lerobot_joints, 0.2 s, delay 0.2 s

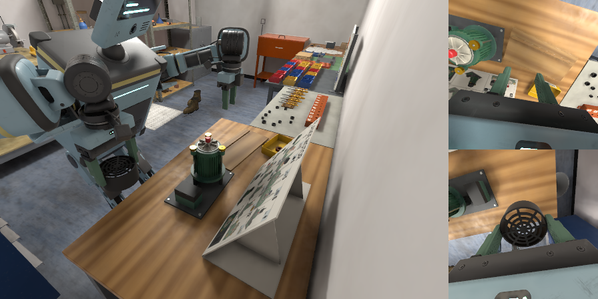R joints 150 59 -98 113 -68 100 -125, 434 -293 243, 0 0 -100, 0 -100 0, 82. L joints 136 38 -83 101 -73 103 -114, 486 169 247, 0 -2 -100, 0 100 -2, 48. Torso joints 378. Base. Camera 821 -518 579, -37 73 -58, 88 47 4
{"right_j1.pos": 149.8, "right_j2.pos": 59.3, "right_j3.pos": -98.3, "right_j4.pos": 113.5, "right_j5.pos": -68.4, "right_j6.pos": 100.4, "right_j7.pos": -124.9, "right_grip.pos": 75, "left_j1.pos": 135.7, "left_j2.pos": 37.6, "left_j3.pos": -83.1, "left_j4.pos": 100.7, "left_j5.pos": -73.2, "left_j6.pos": 102.9, "left_j7.pos": -113.9, "left_grip.pos": 44, "t1.pos": 377.9, "forward.pos": 0.0, "left.pos": 0.0, "turn_left.pos": 0.0}

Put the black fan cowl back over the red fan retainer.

{"right_j1.pos": 148.6, "right_j2.pos": 40.1, "right_j3.pos": -96.4, "right_j4.pos": 105.2, "right_j5.pos": -64.9, "right_j6.pos": 96.3, "right_j7.pos": -114.7, "right_grip.pos": 66, "left_j1.pos": 139.1, "left_j2.pos": 47.2, "left_j3.pos": -86.4, "left_j4.pos": 103.4, "left_j5.pos": -72.1, "left_j6.pos": 103.5, "left_j7.pos": -121.0, "left_grip.pos": 44, "t1.pos": 377.5, "forward.pos": -0.1, "left.pos": -0.2, "turn_left.pos": 0.0}
